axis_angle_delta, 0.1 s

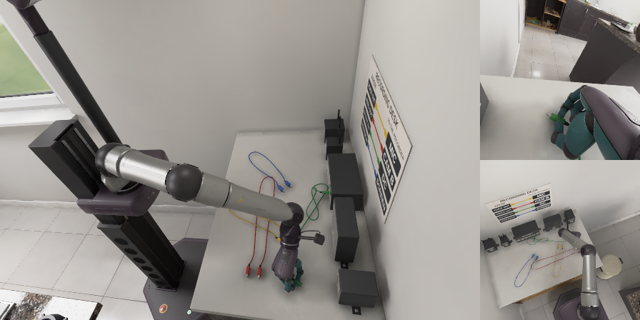R 660 -207 8, 26 -14 -96, -48 -88 0, 1, tips 18 35 106, 19 55 109, 7 45 63, -10 42 56, -22 42 51. Base. Camera 693 -554 911, -24 70 -68, 97 16 -18

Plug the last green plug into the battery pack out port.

position: 0.6 -0.2 4.1; rotation: 0.07 0.18 0.98 4.4; gripper: 0.0; thumb: 0.0 0.7 -0.4; index: 0.2 -0.9 -0.5; middle: 0.0 -0.1 0.1; ring: 0.0 0.0 0.1; little: 0.1 -0.1 0.1
base: 0.0 0.0 0.0
